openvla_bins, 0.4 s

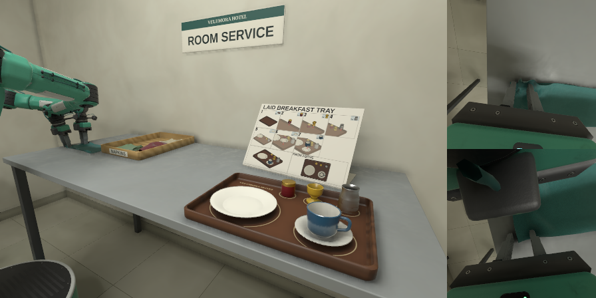R -905 -22 1348, 11 92 38, 86 10 -50, 35. L -851 -42 1422, 1 98 19, 86 9 -51, 24. Base. Camera 335, 0 -97 -25

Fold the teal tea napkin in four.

132 129 126 128 128 128 37 130 129 127 126 129 125 24 128 128 128
